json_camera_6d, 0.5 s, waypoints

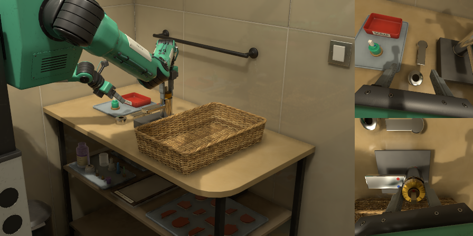R -47 -102 1960, 0 93 36, 61 -29 74, 46. L -273 -89 2009, 53 49 70, 67 26 -69, 76. Base. Camera 771, 0 -93 -37
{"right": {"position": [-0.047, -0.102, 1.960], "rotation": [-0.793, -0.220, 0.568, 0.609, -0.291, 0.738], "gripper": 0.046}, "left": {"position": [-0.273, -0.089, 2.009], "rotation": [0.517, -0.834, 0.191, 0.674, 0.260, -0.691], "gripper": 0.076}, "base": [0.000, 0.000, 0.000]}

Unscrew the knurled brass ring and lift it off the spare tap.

{"right": {"position": [-0.048, -0.102, 1.959], "rotation": [-0.911, 0.149, -0.385, -0.413, -0.327, 0.850], "gripper": 0.036}, "left": {"position": [-0.273, -0.089, 2.009], "rotation": [0.518, -0.833, 0.193, 0.674, 0.259, -0.692], "gripper": 0.076}, "base": [0.000, 0.000, 0.000]}
